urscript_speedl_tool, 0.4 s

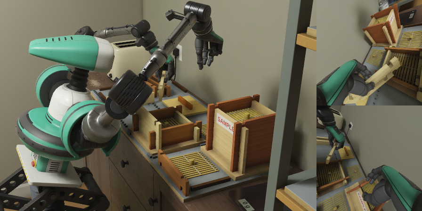R 152 463 1373, -1 100 0, 49 0 87, 31, tips 15 24 124, 24 70 125, 6 69 125, -10 40 66, -21 39 59. L 16 623 1651, -6 100 1, -98 -6 20, 7, tips 16 -36 124, 20 -59 125, 5 -58 125, -10 -40 66, -22 -39 59. Base. Camera 842, 0 41 91, 100 0 0

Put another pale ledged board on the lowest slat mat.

speedl(in_tool([0.000, 0.000, 0.000, 0.00, 0.00, 0.00]), a=5) # right
rq_move(172) # right
set_thumb([0.000, 0.000, 0.000]) # right
set_index([0.000, 0.000, 0.000]) # right
set_middle([0.000, 0.000, 0.000]) # right
set_ring([0.000, 0.000, 0.000]) # right
set_little([0.000, 0.000, 0.000]) # right
speedl(in_tool([0.102, -0.135, 0.022, 0.02, 0.03, -0.68]), a=5) # left
rq_move(255) # left
set_thumb([0.000, 0.000, 0.000]) # left
set_index([0.000, 0.000, 0.000]) # left
set_middle([0.000, 0.000, 0.000]) # left
set_ring([0.000, 0.000, 0.000]) # left
set_little([0.000, 0.000, 0.000]) # left
set_base([0.000, 0.000, 0.000])
